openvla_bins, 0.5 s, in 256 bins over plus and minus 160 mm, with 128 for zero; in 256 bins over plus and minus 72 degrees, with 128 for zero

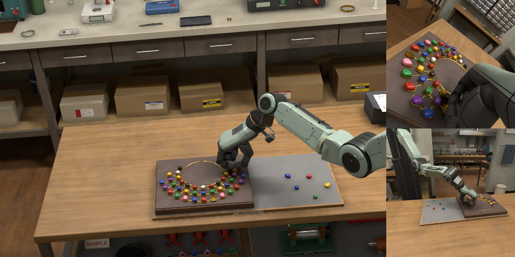R 132 129 1896, 7 83 56, -99 1 10, 0, tips 22 48 127, 25 62 129, 8 52 88, -13 48 78. Camera 1216, -7 -83 -56

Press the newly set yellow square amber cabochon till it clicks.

128 132 131 128 128 128 0 128 129 127 129 127 127 128 129 124 128 128 125
